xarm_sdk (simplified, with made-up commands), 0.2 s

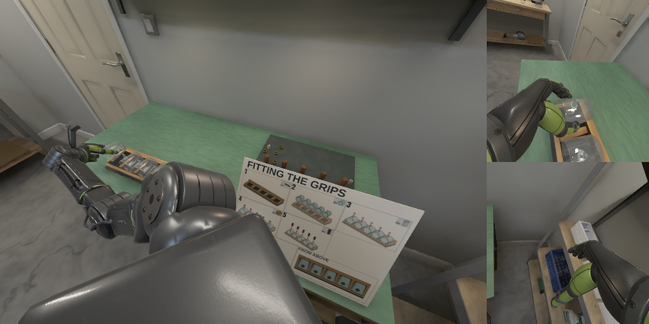R 504 -189 506, 0 0 -100, 100 0 0, 96, tips 15 -12 123, 21 106 124, 4 106 125, -13 107 122, -28 104 102. L -241 818 102, 60 45 -66, 67 -74 10, 52, tips 15 -13 124, 24 -78 126, 6 -82 125, -10 -43 56, -22 -41 51. Base. Head 66 46. Camera 52 75 614, 28 63 -72, 91 -41 0
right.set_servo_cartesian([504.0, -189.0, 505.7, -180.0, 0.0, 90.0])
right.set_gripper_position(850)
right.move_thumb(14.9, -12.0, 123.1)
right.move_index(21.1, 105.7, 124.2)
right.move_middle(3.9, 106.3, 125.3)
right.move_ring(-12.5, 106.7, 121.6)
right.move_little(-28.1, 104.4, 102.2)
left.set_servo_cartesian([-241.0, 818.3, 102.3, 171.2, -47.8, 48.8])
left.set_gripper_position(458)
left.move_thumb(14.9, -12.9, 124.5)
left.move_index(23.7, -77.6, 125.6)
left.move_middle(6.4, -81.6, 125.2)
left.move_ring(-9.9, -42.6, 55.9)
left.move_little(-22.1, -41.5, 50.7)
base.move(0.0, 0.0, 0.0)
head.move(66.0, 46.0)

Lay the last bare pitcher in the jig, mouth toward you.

right.set_servo_cartesian([503.8, -189.2, 505.8, -179.9, 0.0, 90.0])
left.set_servo_cartesian([-240.1, 817.8, 95.2, 170.5, -50.0, 49.9])
left.set_gripper_position(326)
left.move_thumb(17.8, -48.0, 115.5)
left.move_index(21.8, -60.4, 122.5)
left.move_middle(6.1, -62.0, 120.3)
left.move_ring(-10.0, -42.4, 56.1)
left.move_little(-21.8, -41.5, 50.6)
base.move(0.1, 0.0, 0.0)
head.move(65.9, 46.0)
